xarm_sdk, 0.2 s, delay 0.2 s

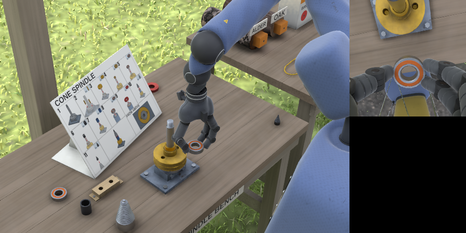R 545 -90 201, -1 0 -100, -24 -97 0, 42, tips 0 -33 176, 15 32 178, -15 32 178. Base. Camera -255 856 1297, 53 -57 -62, -73 -69 1
arm.set_servo_cartesian([544.9, -89.8, 200.8, 179.8, 0.5, -14.1])
arm.set_gripper_position(234)
arm.move_thumb(0.0, -32.6, 175.7)
arm.move_index(15.2, 31.7, 177.5)
arm.move_middle(-15.2, 31.9, 177.8)
base.move(0.0, 0.0, 0.0)

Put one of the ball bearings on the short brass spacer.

arm.set_servo_cartesian([611.3, -91.7, 267.0, 179.9, 0.7, -15.3])
arm.set_gripper_position(151)
arm.move_thumb(0.0, -4.7, 165.4)
arm.move_index(15.2, 9.8, 171.3)
arm.move_middle(-15.2, 10.4, 171.3)
base.move(0.0, -0.1, 0.0)
